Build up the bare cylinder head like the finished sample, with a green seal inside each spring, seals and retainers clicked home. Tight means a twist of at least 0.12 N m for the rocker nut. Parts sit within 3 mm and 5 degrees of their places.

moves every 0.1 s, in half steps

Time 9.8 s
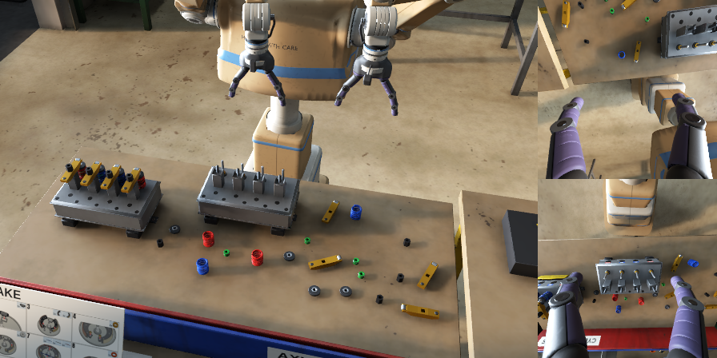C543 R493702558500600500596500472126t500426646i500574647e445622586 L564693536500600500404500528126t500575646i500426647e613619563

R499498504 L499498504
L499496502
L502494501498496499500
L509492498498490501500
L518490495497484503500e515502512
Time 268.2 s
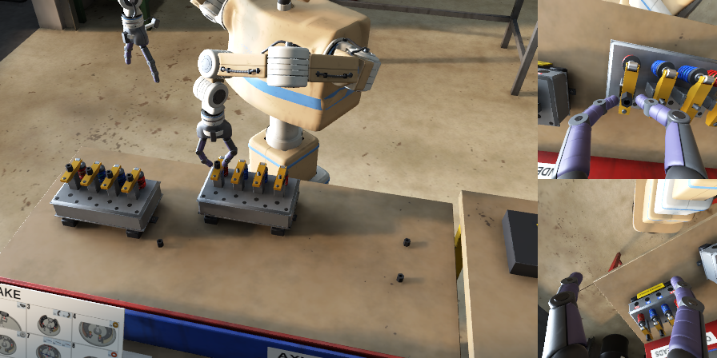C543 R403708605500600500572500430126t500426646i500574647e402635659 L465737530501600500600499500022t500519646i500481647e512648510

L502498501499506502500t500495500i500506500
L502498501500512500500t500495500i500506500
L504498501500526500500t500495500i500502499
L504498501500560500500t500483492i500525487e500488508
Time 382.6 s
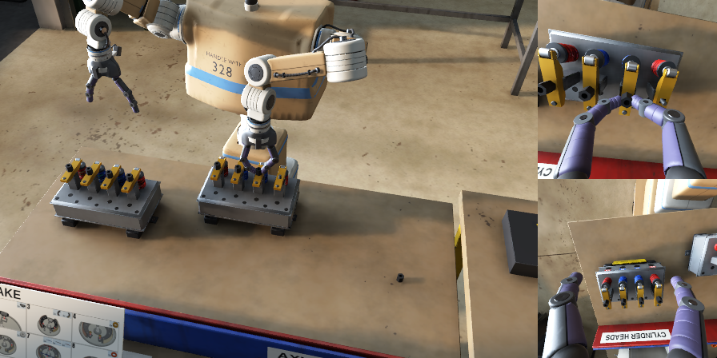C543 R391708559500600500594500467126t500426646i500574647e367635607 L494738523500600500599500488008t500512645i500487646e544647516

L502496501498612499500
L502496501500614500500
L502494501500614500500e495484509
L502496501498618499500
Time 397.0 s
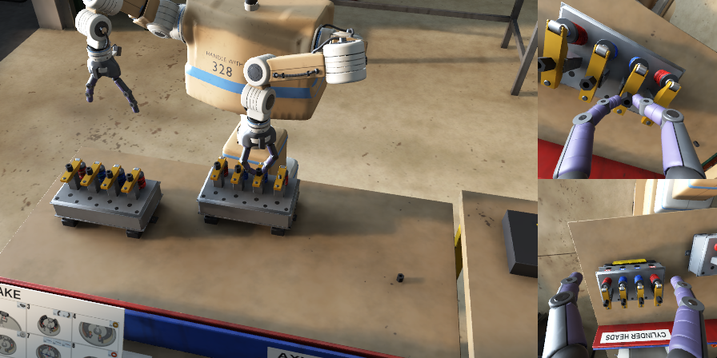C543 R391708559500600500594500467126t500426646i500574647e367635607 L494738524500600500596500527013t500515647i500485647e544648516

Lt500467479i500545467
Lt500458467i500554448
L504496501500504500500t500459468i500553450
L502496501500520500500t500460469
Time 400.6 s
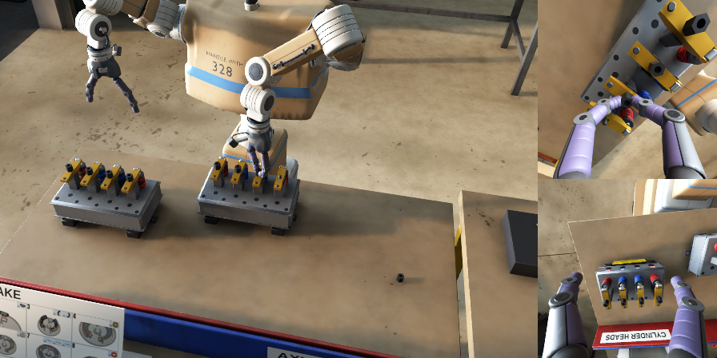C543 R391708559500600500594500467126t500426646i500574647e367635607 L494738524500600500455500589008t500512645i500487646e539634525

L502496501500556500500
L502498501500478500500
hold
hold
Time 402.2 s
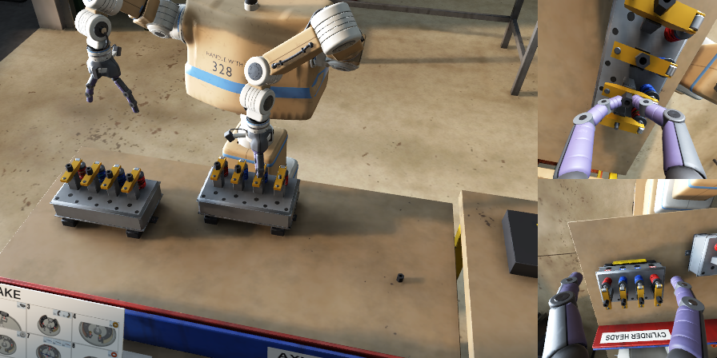C543 R391708559500600500594500467126t500426646i500574647e367635607 L494738524501600500484501599010t500513645i500487646e538633526

L501496502500478500500t500503500i500497500
L503496503499450502500t500504500i500496500
L503498503499422502500
L504498501500406500500t500501500
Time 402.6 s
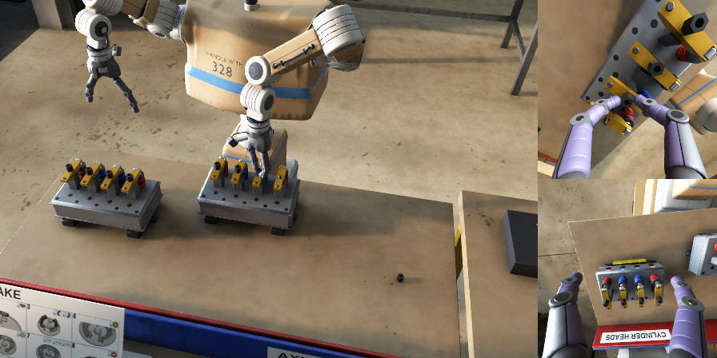C543 R391708559500600500594500467126t500426646i500574647e367635607 L494738524500600500445501584018t500518645i500483646e539634525

L502498501500404500500t500501500i500498500
L501498502500402500500t500502500i500498500e502508492
L501498502499402502500
L501498502500404500500t500502501
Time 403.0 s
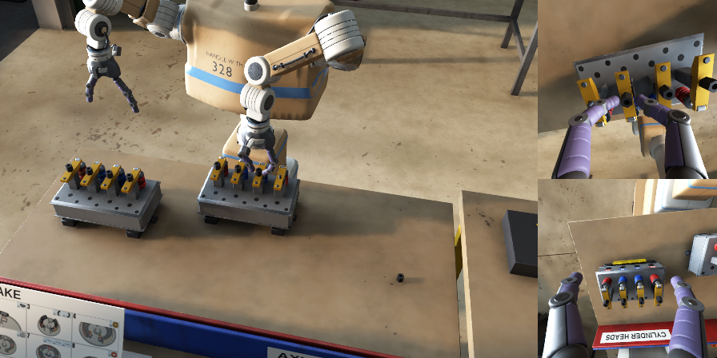C543 R391708559500600500594500467126t500426646i500574647e367635607 L494738524500600500404500528022t500519645i500481646e540636523

L504498501500404500500
L502498501500404500500i500499500
L504498501500404500500e502508494
L504498501498404499500
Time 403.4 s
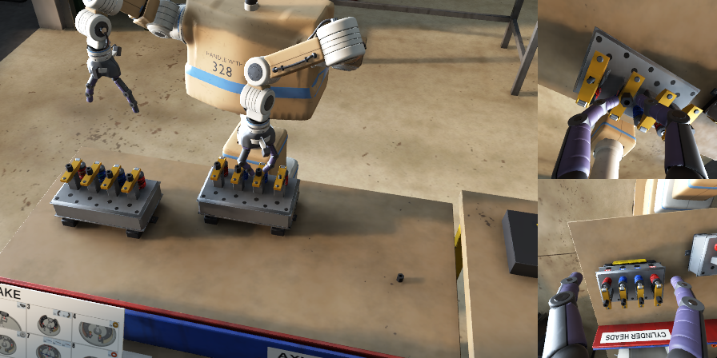C543 R391708559500600500594500467126t500426646i500574647e367635607 L494738523500600500409500460024t500520646i500480646e541639521

L503498503498410499500
L501498502500442500500
hold
hold
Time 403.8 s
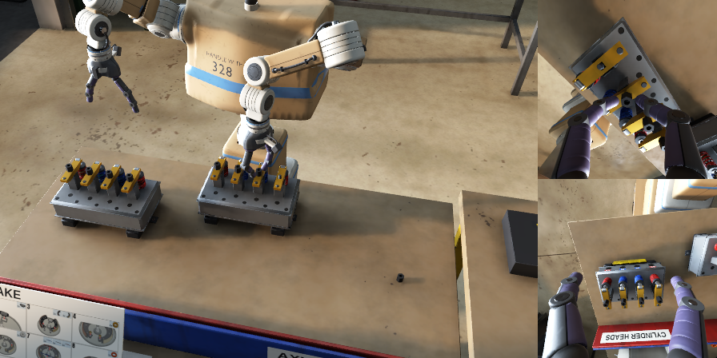C543 R391708559500600500594500467126t500426646i500574647e367635607 L494738523501600500428500431024t500520646i500480646e541640520

hold
L508490492499500502500t500503500i500497501
L514482479499496502500
L525482463499488502500i500498500
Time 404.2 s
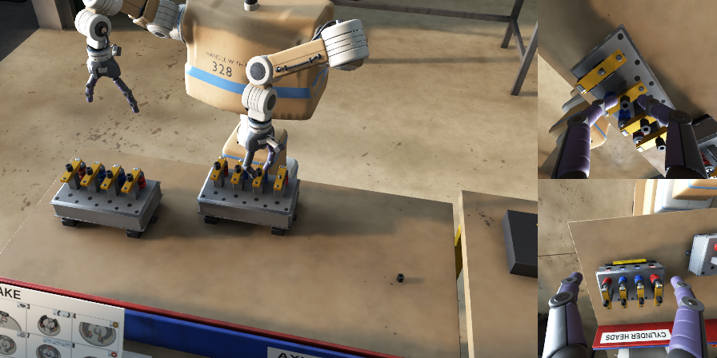C543 R391708559500600500594500467126t500426646i500574647e367635607 L495736520500600500429500430028t500523646i500478647e544639520

L534486451500478500500
L545490442500468500500
L554494438500464500500
L561500438500460500500
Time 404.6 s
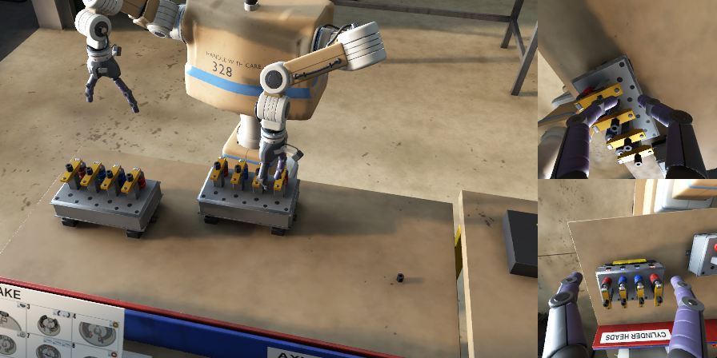C543 R391708559500600500594500467126t500426646i500574647e367635607 L505735508500600500447500415029t500523646i500477646e553640519

L562504440500460500500e543510495
L563506443500460500500e543514495
L564506447498462499500e544528489
L568510448498462499500
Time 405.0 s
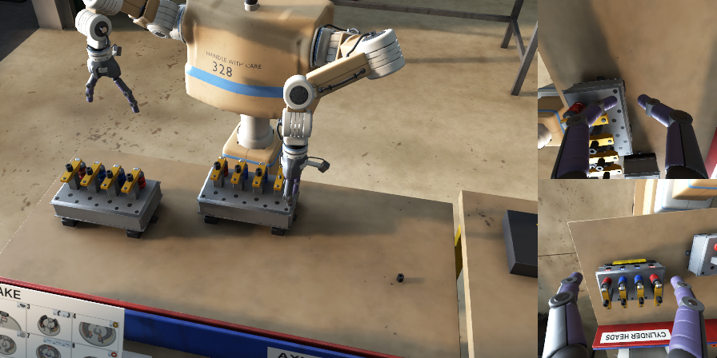C543 R391708559500600500594500467126t500426646i500574647e367635607 L516736497499600500470500405029t500523646i500477646e563644518

L569512451498462499500
L572514455500460500500
L572514457500460500500
L574516458499460498500
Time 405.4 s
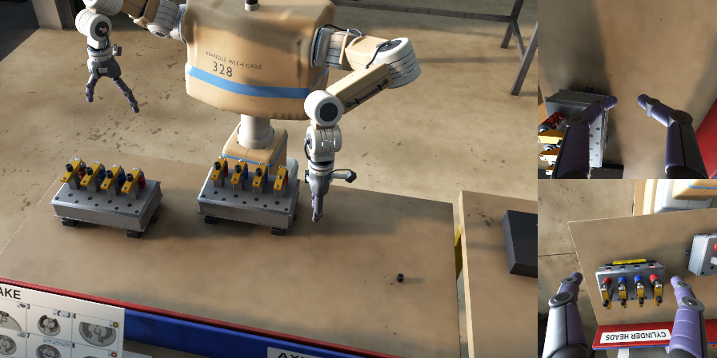C543 R391708559500600500594500467126t500426646i500574647e367635607 L533740485499600501502501400029t500523646i500477646e573649517

L571516459499462498500
L575518462498460499500e532532498
L573518466498462499500e532534498
L575520469500462500500e525530499
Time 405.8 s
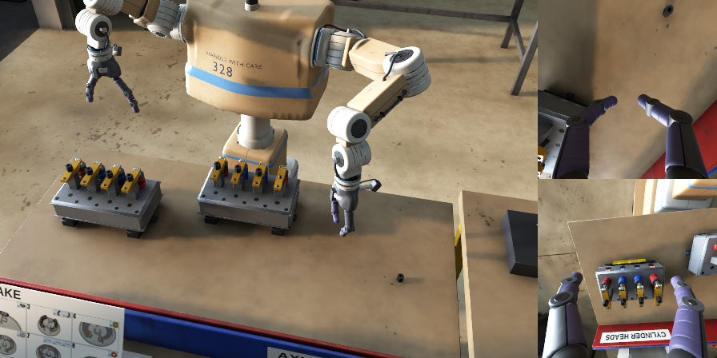C543 R391708559500600500594500467126t500426646i500574647e367635607 L548744477499600500530500405029t500523646i500477646e580655517

L575522469500462500500e517526498
L574524472498460499500e515522500
L573524474499460498500e513524499
L575524475499460498500e513534497
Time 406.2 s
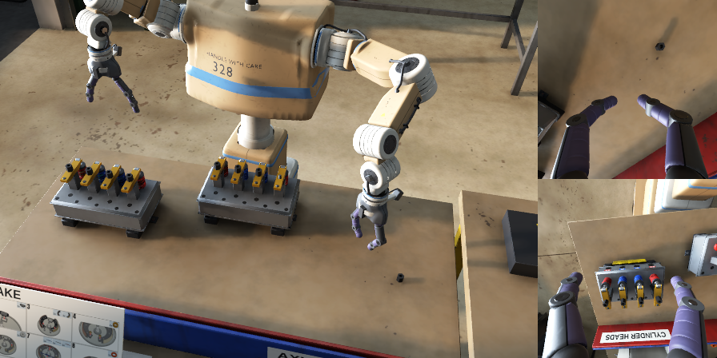C543 R391708559500600500594500467126t500426646i500574647e367635607 L564750470499600500556501417029t500523646i500477646e584660518

L575526477498462499500
L576530479500462500500
L575532483500462500500
L571536484498462499500
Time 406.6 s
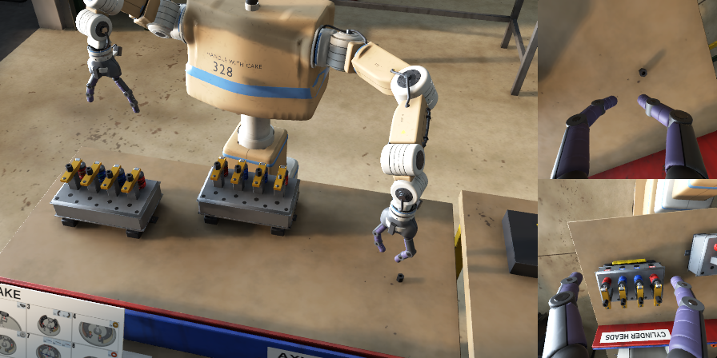C543 R391708559500600500594500467126t500426646i500574647e367635607 L580757466499600501577501436029t500523646i500477646e586667517

L563538488499464498500
L545538494499470498500
L525534499498478499500
L508520500498486499500
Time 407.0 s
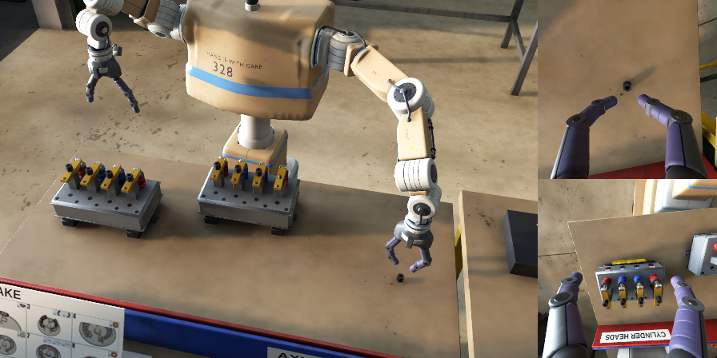C543 R391708559500600500594500467126t500426646i500574647e367635607 L589765464499600500588501453029t500523646i500477646e585675516

L501506502
hold
L499498504500500500500
L497496503
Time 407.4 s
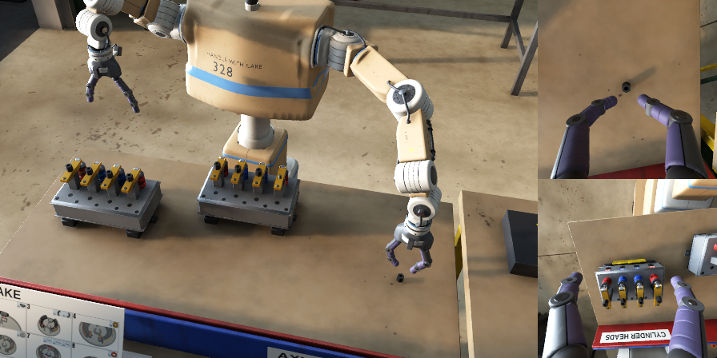C543 R391708559500600500594500467126t500426646i500574647e367635607 L589766464499600500589501454029t500523646i500477646e585676515

hold
hold
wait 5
L496496505
L496494507
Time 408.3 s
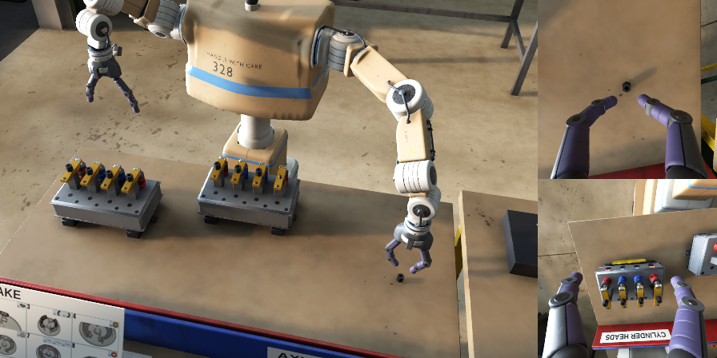C543 R391708559500600500594500467126t500426646i500574647e367635607 L589766464500600500589500454029t500523646i500477646e585675515

hold
hold
L499498504
hold
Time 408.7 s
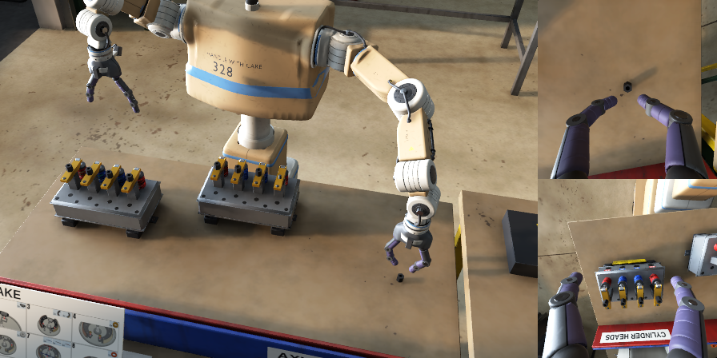C543 R391708559500600500594500467126t500426646i500574647e367635607 L588766464499600500589500454029t500523646i500477646e586675516

hold
hold
hold
L499510504
L500526506e491530495
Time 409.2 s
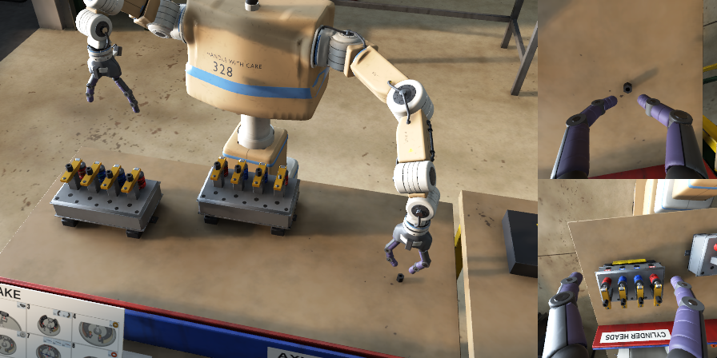C543 R391708559500600500594500467126t500426646i500574647e367635607 L588768464500600500589500454029t500523646i500477646e585676515

L500540506e487542494
L501542504
L499536504498502499500
L497524503
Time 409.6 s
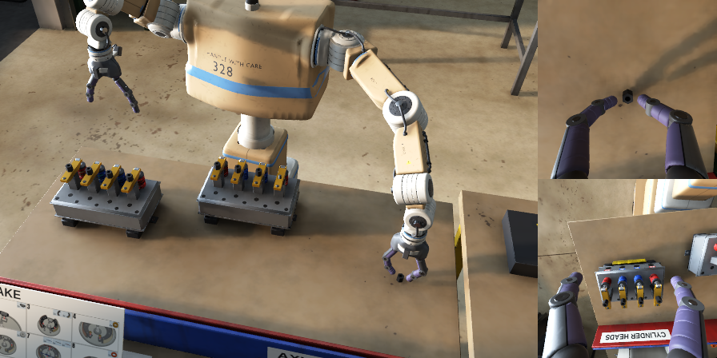C543 R391708559500600500594500467126t500426646i500574647e367635607 L588776464500600500589500454029t500523646i500477646e583683515

L499512504
L499504502
hold
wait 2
Lt500494500i500505500
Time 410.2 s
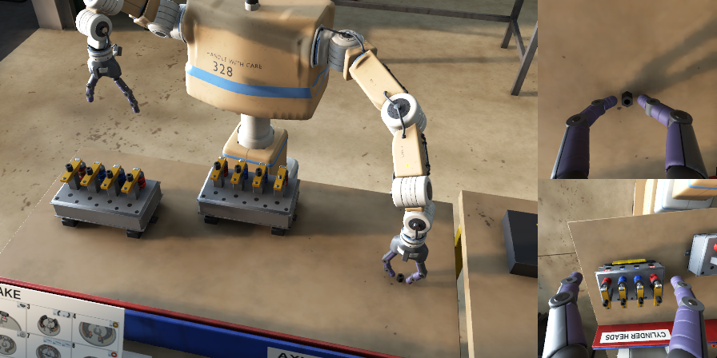C543 R391708559500600500594500467126t500426646i500574647e367635607 L589778464500600500588500453029t500523646i500477646e583685515

hold
Lt500494500
Lt500494500i500505500
Lt500494500i500505500
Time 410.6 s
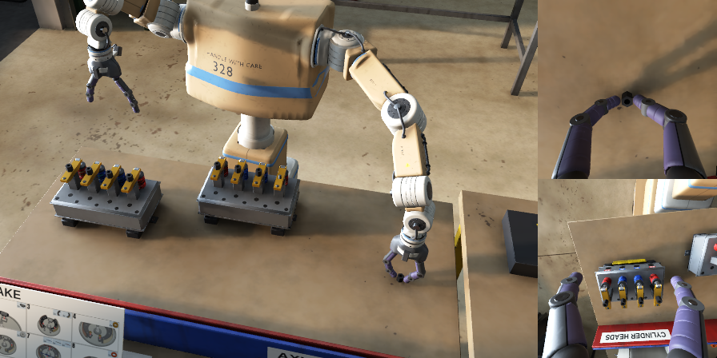C543 R391708559500600500594500467126t500426646i500574647e367635607 L589778464500600500588500453016t500516646i500483646e583685515

Lt500494500i500505500
Lt500497499i500504499
Lt500492496i500513495
Lt500487493i500521490
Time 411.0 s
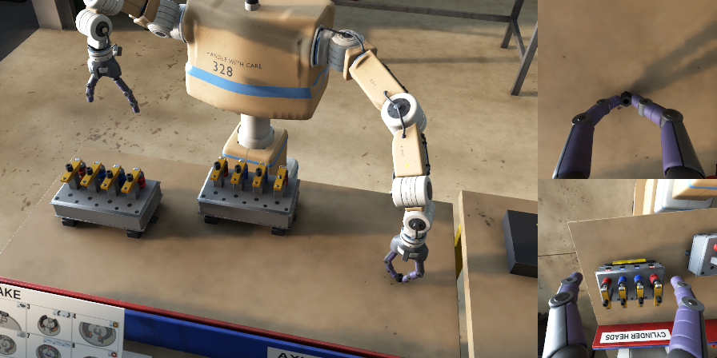C543 R391708559500600500594500467126t500426646i500574647e367635607 L589778464500600500588500453012t500513646i500484647e583685515

Lt500485492i500522489
L495490505t500485493i500523489
L490478508i500522490
L475466516500494500500
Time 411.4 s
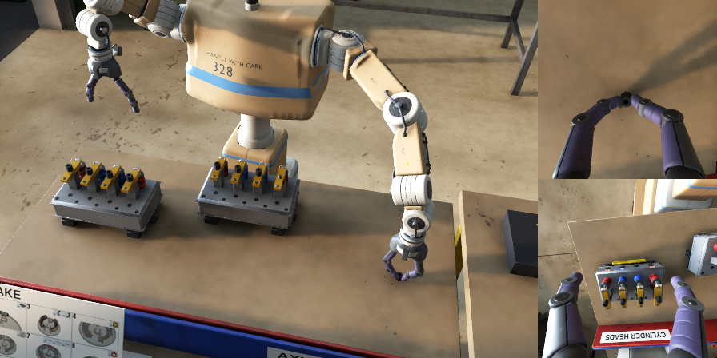C543 R391708559500600500594500467126t500426646i500574647e367635607 L588776464500600499588500453010t500512646i500485646e584683515

L456456525502484501500
L437450535502474501500
L424448544500466500500
L418446550500462500500e518466511
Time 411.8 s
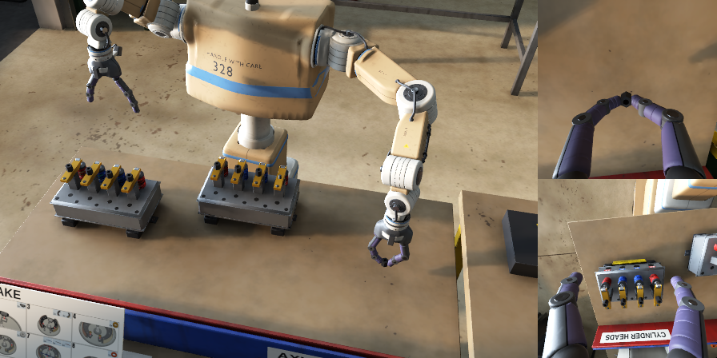C543 R391708559500600500594500467126t500426646i500574647e367635607 L576767471500600500595500469010t500512646i500485646e591677519

L414446555500460500500e507458506
L416450558502460501500e494456500
L415452560502462501500e485458496
L417452560504462501500e479456494
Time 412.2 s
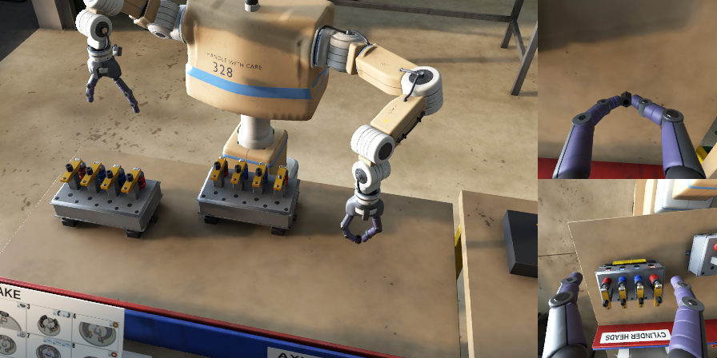C543 R391708559500600500594500467126t500426646i500574647e367635607 L558757482501600499600499497010t500512646i500485646e592668520

L417452562503460503500e469454492
L419456561502460501500e465458491
L417452562502460501500e456456488
L421454563502460501500e453460489
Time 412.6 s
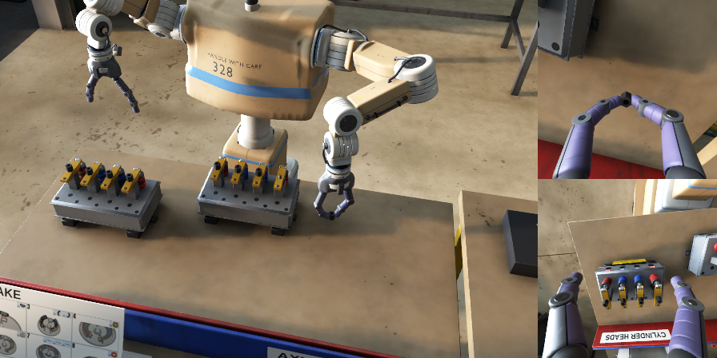C543 R391708559500600500594500467126t500426646i500574647e367635607 L541747494500600499597500526010t500512646i500485646e585659518

L420454565503460503500e448456492
L420456565503460503500e437452495
L418454567502460501500
L420458565502460501500
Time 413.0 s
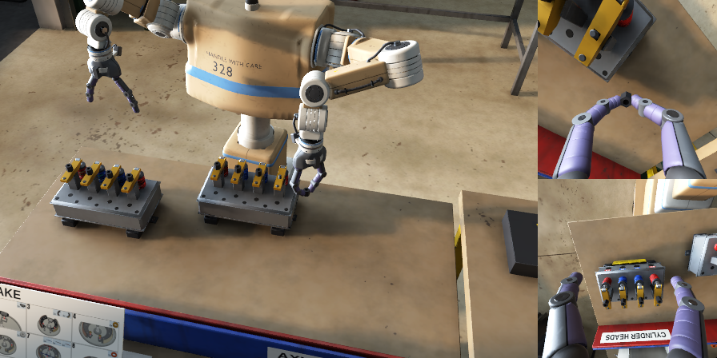C543 R391708559500600500594500467126t500426646i500574647e367635607 L524738507500600499585500552010t500512646i500485646e574649517

L422460564502462501500
L434468559502466501500
L448480548501474502500
L467494530501482502500
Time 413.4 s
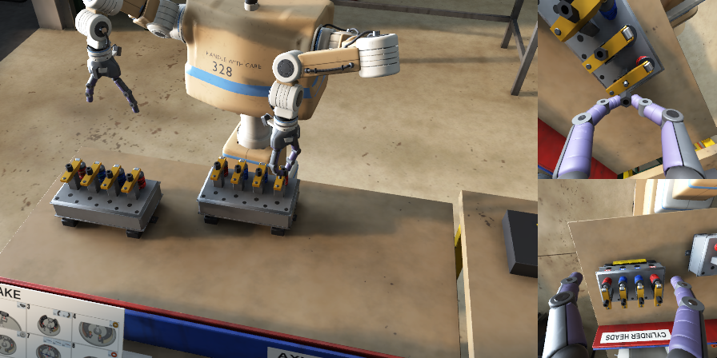C543 R391708559500600500594500467126t500426646i500574647e367635607 L510732519501600499570500571010t500512646i500485646e561644517

L486500515
L497502503502496501500
L502500501
hold
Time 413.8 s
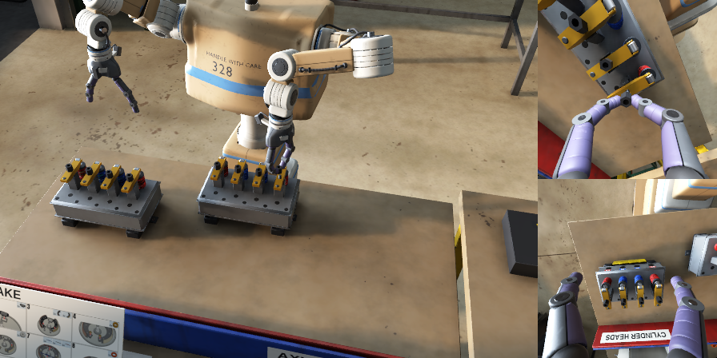C543 R391708559500600500594500467126t500426646i500574647e367635607 L508733521500600500567500574010t500512646i500485646e559645517

hold
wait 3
L504498501
hold
L504498501
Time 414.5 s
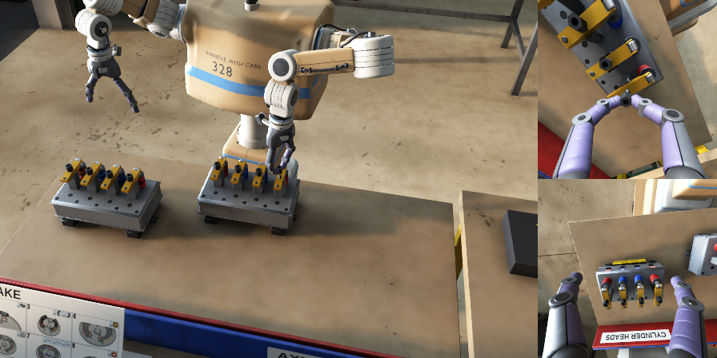C543 R391708559500600500594500467126t500426646i500574647e367635607 L509733520500600500567500574010t500512646i500485646e559645517

hold
hold
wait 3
L503502503
L505506504
